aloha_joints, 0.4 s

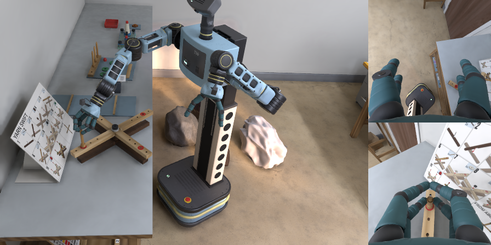R joints 86 1 -103 44 -116 35 -47, 741 27 193, 72 24 -65, 33 -94 1, 0, tips 19 -6 130, 19 7 130, -19 13 131, -19 -12 131. L joints 130 91 -89 115 -97 110 -23, 402 471 436, 42 24 -88, 73 -67 16, 112, tips 19 66 131, 19 -66 131, -19 -66 131, -19 66 131. Torso joints 756. Base. Camera 1076 1238 1196, -48 -63 -61, -83 56 7
[2.265, 1.589, -1.548, 1.999, -1.697, 1.912, -0.402, 1.00, 0.019, 0.066, 0.131, 0.019, -0.066, 0.131, -0.019, -0.066, 0.131, -0.019, 0.066, 0.131, 1.501, 0.010, -1.804, 0.768, -2.028, 0.617, -0.813, 0.00, 0.019, -0.006, 0.130, 0.019, 0.007, 0.130, -0.019, 0.013, 0.131, -0.019, -0.012, 0.131, 0.756, 0.000, 0.000, 0.000]

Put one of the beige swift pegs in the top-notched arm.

[2.265, 1.589, -1.548, 1.999, -1.697, 1.912, -0.402, 1.00, 0.019, 0.066, 0.131, 0.019, -0.066, 0.131, -0.019, -0.066, 0.131, -0.019, 0.066, 0.131, 1.491, 0.008, -1.809, 0.763, -2.037, 0.607, -0.807, 0.00, 0.019, -0.005, 0.130, 0.019, 0.004, 0.129, -0.019, 0.007, 0.129, -0.019, -0.006, 0.129, 0.756, 0.000, 0.000, 0.000]
